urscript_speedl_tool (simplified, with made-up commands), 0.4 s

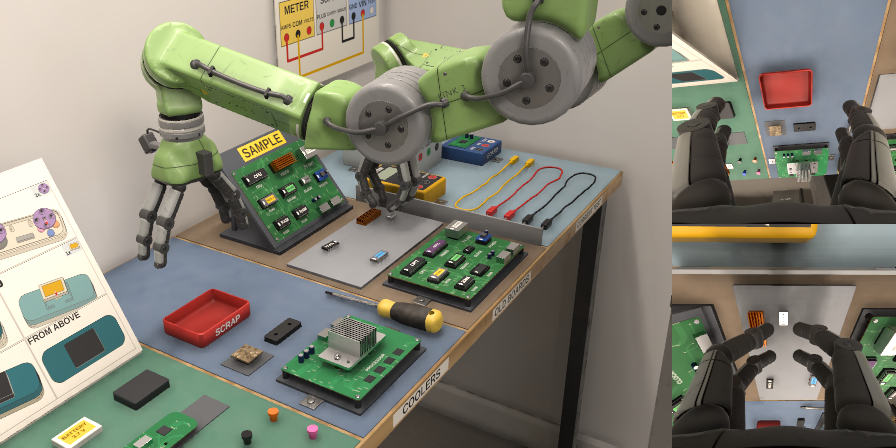R 76 595 1350, -7 99 -12, 84 0 -54, 20, tips 19 -18 147, 18 18 146, -18 18 147, -18 -18 146. L -213 497 1021, 0 100 0, 66 0 75, 126, tips 18 74 147, 18 -74 147, -18 -74 147, -18 74 147. Base. Camera 647, -1 43 90, 100 3 0

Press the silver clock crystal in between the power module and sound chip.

right: speedl(in_tool([-0.006, -0.001, 0.014, 0.00, 0.00, 0.00]), a=5)
right: rq_move(214)
right: set_thumb([0.000, 0.000, 0.000])
right: set_index([0.000, 0.000, 0.000])
right: set_middle([0.000, 0.000, 0.000])
right: set_ring([0.000, 0.000, 0.000])
left: speedl(in_tool([0.000, 0.000, 0.000, 0.00, 0.00, 0.00]), a=5)
left: rq_move(0)
left: set_thumb([0.000, 0.000, 0.000])
left: set_index([0.000, 0.000, 0.000])
left: set_middle([0.000, 0.000, 0.000])
left: set_ring([0.000, 0.000, 0.000])
set_base([0.000, 0.000, 0.000])
